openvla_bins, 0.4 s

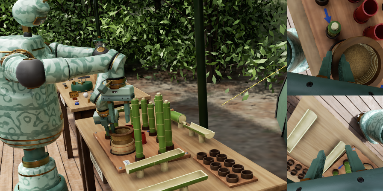R -84 85 1279, 9 97 24, -96 2 29, 45. L -155 176 1688, 19 80 56, 97 -8 -21, 15. Base. Camera 660, -8 -97 -23

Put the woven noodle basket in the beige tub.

128 128 128 128 128 128 103 130 147 133 121 130 123 0 128 128 128
